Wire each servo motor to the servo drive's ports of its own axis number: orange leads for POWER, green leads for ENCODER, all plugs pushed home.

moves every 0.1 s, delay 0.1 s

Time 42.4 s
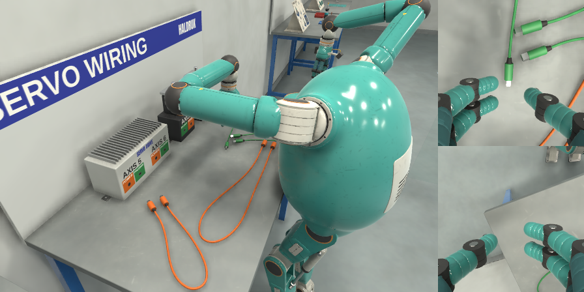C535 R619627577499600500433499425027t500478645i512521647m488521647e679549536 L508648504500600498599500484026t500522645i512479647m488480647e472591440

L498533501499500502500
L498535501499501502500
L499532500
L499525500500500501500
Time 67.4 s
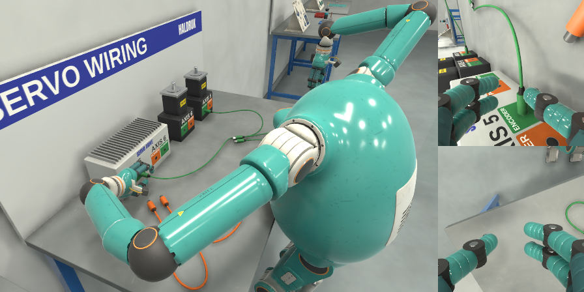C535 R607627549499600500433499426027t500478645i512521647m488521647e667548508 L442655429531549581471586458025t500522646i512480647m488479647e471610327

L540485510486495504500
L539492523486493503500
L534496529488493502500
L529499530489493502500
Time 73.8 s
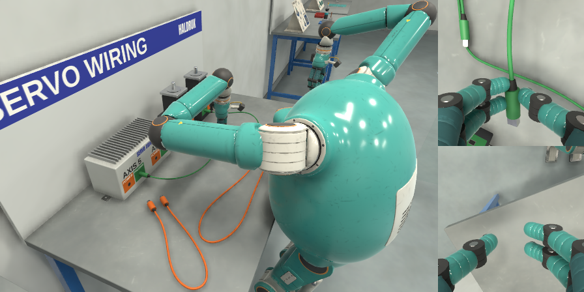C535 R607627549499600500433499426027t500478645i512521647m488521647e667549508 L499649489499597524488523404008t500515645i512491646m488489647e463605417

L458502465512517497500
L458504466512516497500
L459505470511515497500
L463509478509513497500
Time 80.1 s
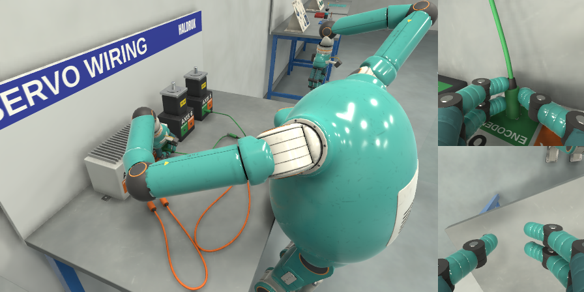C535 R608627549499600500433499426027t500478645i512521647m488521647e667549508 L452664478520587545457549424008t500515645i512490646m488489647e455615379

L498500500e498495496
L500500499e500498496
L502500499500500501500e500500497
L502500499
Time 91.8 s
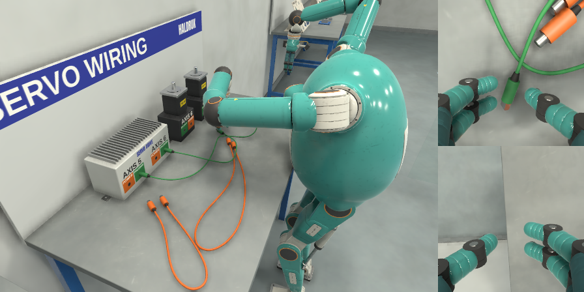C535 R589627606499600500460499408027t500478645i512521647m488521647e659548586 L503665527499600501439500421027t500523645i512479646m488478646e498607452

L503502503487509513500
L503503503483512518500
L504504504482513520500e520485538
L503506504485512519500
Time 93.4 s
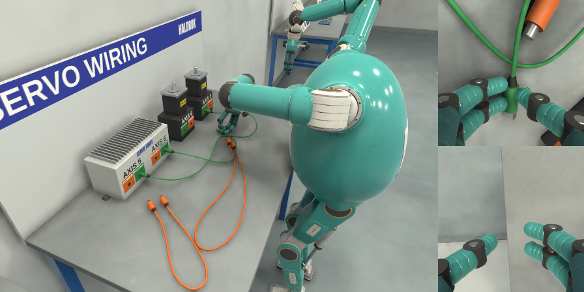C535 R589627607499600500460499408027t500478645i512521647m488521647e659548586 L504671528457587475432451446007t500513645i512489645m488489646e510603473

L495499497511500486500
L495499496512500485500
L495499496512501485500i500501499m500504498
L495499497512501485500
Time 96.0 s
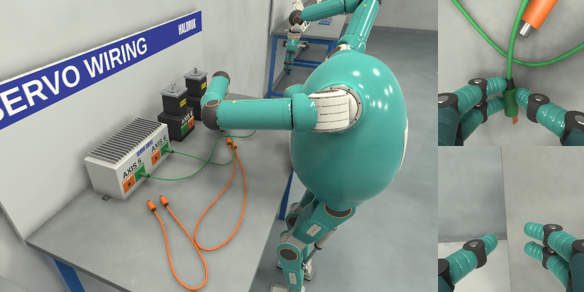C535 R589627606499600500460499408027t500478645i512521647m488521647e659548586 L502667527500600507420504440008t500512644i512488645m488487646e497608448

L500485500
hold
hold
hold
L500495499
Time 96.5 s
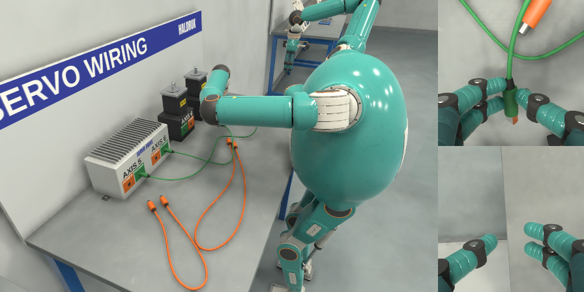C535 R589627607499600500460499408027t500478645i512521647m488521647e659548586 L502662527500600507420504440008t500512644i512488645m488487646e496604448

L499488498500499500500
L497479495501497499500
L496474491503495497500
L492476485508492492500
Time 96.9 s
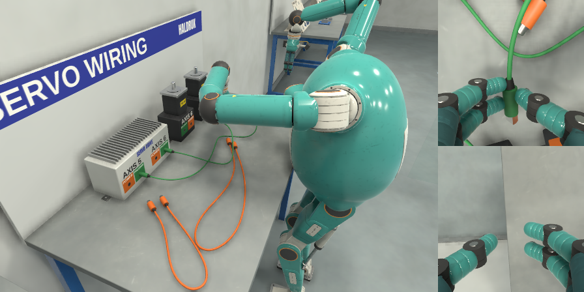C535 R589627607499600500460499408027t500478645i512521647m488521647e659548586 L501657526500600508422505438008t500512644i512488645m488487646e495601446

L488482479513490488500
L485492473519488484500
L483500470524487482500
L482505469526486483500
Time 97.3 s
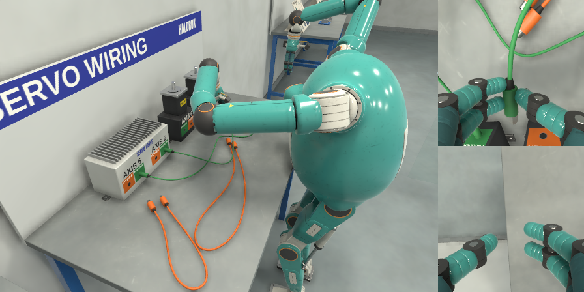C535 R589627607499600500460499408027t500478645i512521647m488521647e659548586 L497649518514595528435530431008t500512644i512488645m488487646e492604428

L481507472525487486500
L481512480521490490500
L480518489515492493500
L479523499509495496500
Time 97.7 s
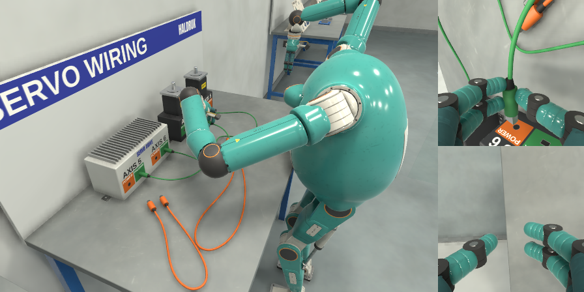C535 R589627606499600500460499408027t500478645i512521647m488521647e659548586 L489651507525574562458566438008t500512644i512488645m488487646e498619401

L479526506504498498500e504513507
L480523508502499500500
L482517507501499500500
L487511506
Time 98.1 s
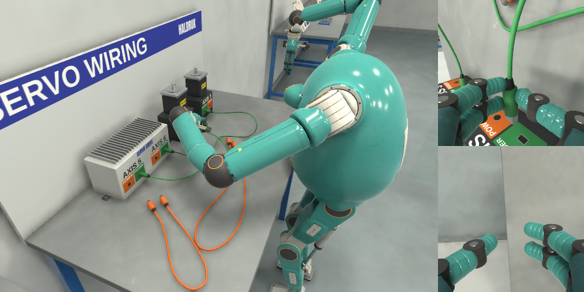C535 R589627607499600500460499408027t500478645i512521647m488521647e659548586 L480661509525567570463573442008t500512644i512488645m488487646e501626402

L491506504
L495503502
hold
hold
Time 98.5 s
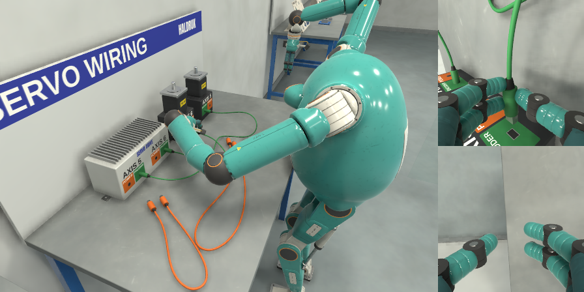C535 R589627607499600500460499408027t500478645i512521647m488521647e659548586 L476665510525567570464573442008t500512644i512488645m488487646e500627406

hold
L497500501
L495500502
L493499503
L492500503
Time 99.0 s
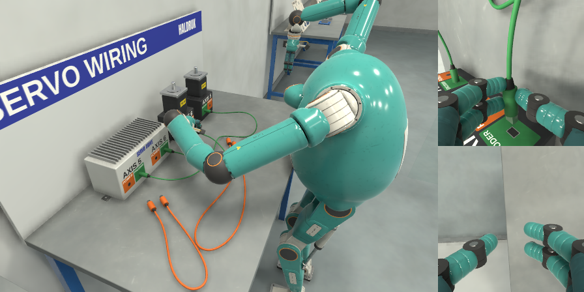C535 R589627606499600500460499408027t500478645i512521647m488521647e659548586 L475665511525567570464573442008t500512644i512488645m488487646e500627407

L493500503499500501500
L496500502
L498500501
hold
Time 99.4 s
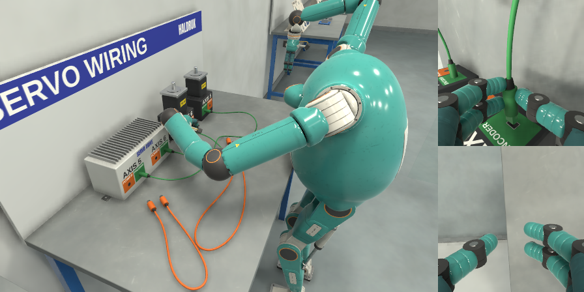C535 R589627607499600500460499408027t500478645i512521647m488521647e659548586 L472665512524568569463572442008t500512644i512488645m488487646e499626410

hold
L499500500
L498500501501500499500
L498500501
L497500501
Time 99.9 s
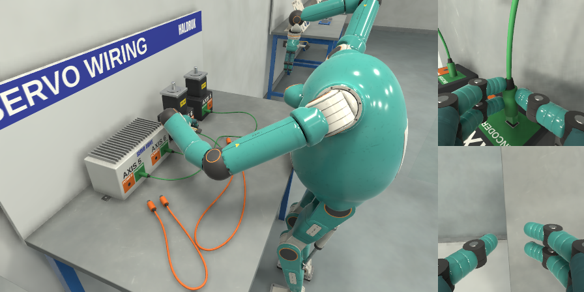C535 R589627606499600500460499408027t500478645i512521647m488521647e659548586 L471665512524568570463573442008t500512644i512488645m488487646e499626410

L496500501
L496500502
L497500502
hold
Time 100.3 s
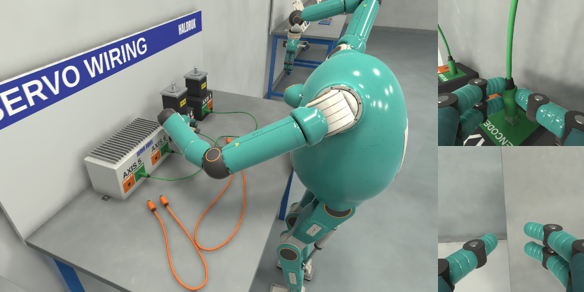C535 R589627606499600500460499408027t500478645i512521647m488521647e659548586 L470665513525567570464573442008t500512644i512488645m488487646e499626412

hold
L496500502500499501500
L494500503500498501500
L493501503501498501500
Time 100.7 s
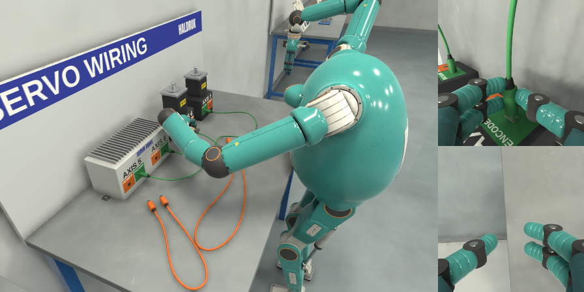C535 R589627606499600500460499408027t500478645i512521647m488521647e659548586 L469665513524568570464573442008t500512644i512488645m488487646e499626412

L493500503501498501500
L491500504
L489500504
hold
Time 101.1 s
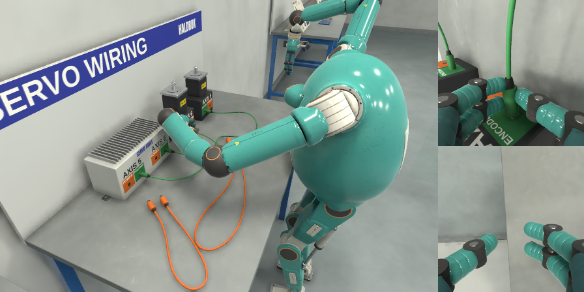C535 R589627606499600500460499408027t500478645i512521647m488521647e659548586 L468665514523567570464573442008t500512644i512488645m488487646e499626413

hold
L496500501
L498500500
L500500500
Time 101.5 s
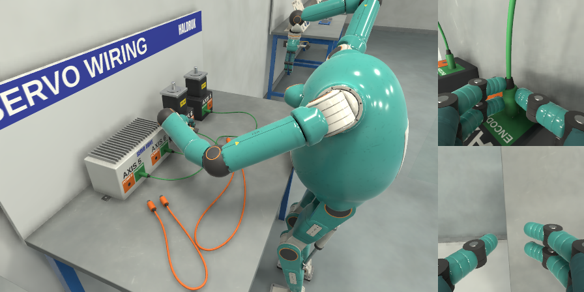C535 R589627606499600500460499408027t500478645i512521647m488521647e659548586 L468665514523567570464573442008t500512644i512488645m488487646e499626413

L502500499500500500500
hold
hold
R496501494500502500500t500498500i500502500m500502500 L501500500i500514494m500516493
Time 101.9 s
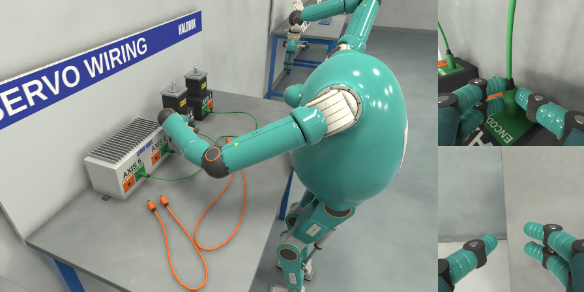C535 R589627607499600500460499408027t500478645i512521647m488521647e659548586 L468665514522567571464573442008t500512644i512488645m488487646e499626412

R490504486500504500500 Lt500489495i500509497m500511496
R480507475500507500500 L500500500t500501500i500499500m500500499
R472509465500510500500 Lt500509501i500492501m500492500
R467511458501513501500 Lt500510501i500490501m500491500
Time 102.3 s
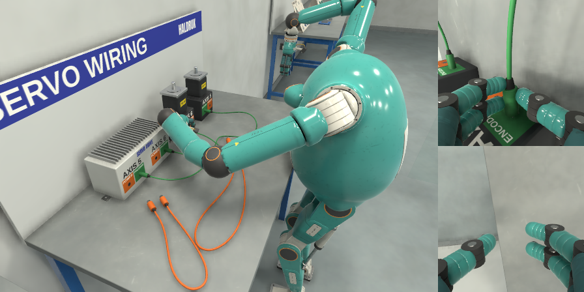C535 R582629598499600500452500412030t500476645i512523647m488523647e656551589 L468665514523567571464573442010t500514644i512487646m488486646e499626413

R464513454501514501500 L500499499t500510502i500491501m500491501
R462513453500515501500e448565541 L499495495t500504501i500496501m500496501
R462513453500516501500e435564531 L500490491i500499500
R462512450500515501500e426554518 L505484486498500500500
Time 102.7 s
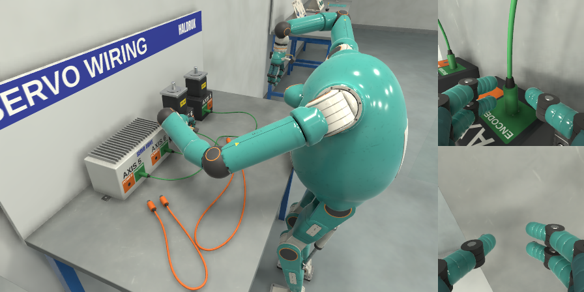C535 R566635579498600501435500424031t500476645i512523647m488523647e640572606 L468663513523567570464573442029t500523646i512478647m488478647e499626412

R464512448500515501500e422544505 L512480481496500501500
R467513447501515501500 L523476479494500502500
R470514446500515500500 L532476477492500502500e500478470
R471513445500515500500e430519477 L533476472490500502500
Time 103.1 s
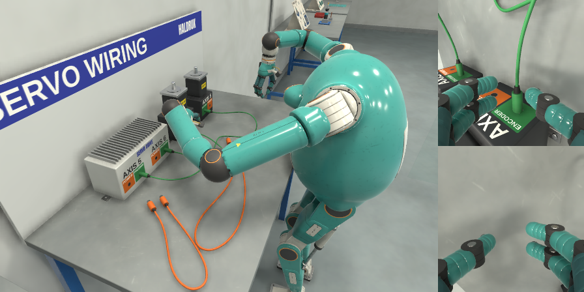C535 R550641556498600503420500440031t500476645i512523647m488523647e606592610 L475654504520573566463568437028t500523646i512478647m488478647e498621402

R471513445500515501500e435507471 L530479464489500502500
R471513445500515501500e439501466 L522483454489500502500
R471513445500515501500e443498462 L514486446489500502500
R471512446500515501500e448501457 L509486442489500503500
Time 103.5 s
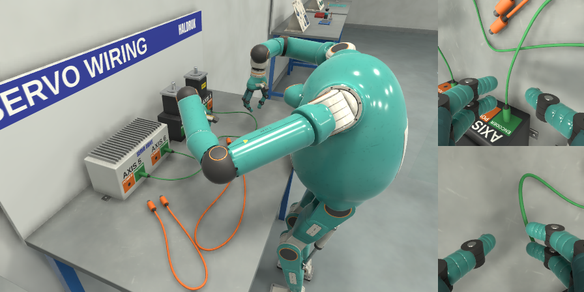C535 R537646533499600504408500460031t500476645i512523647m488523647e576597598 L486646486516583553460555426028t500523646i512478647m488478647e500609388

R471513446500515501500 L507487439489500503500
R473516451500513501500 L506488439489500502500
R476518456500510501500 L506488439489499502500
R480521465500506500500 L506488439489499503500
